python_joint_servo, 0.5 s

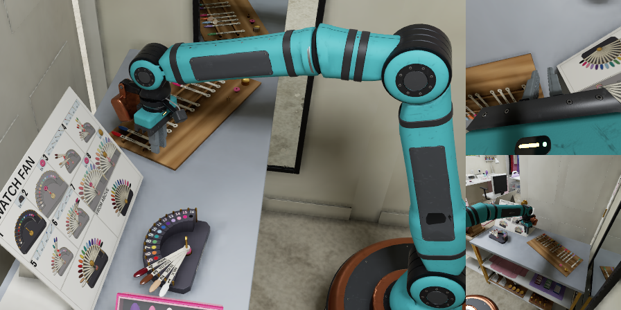R joints 24 14 93 1 73 13, 728 -291 860, 0 1 -100, 60 80 1, 18. Camera 697 738 1729, -11 -74 -66, -99 12 3
arm.servo_j([0.415, 0.244, 1.626, 0.011, 1.271, 0.219])
arm.gripper.move(0.018)

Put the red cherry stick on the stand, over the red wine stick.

arm.servo_j([0.503, 0.411, 1.422, 0.001, 1.301, 0.148])
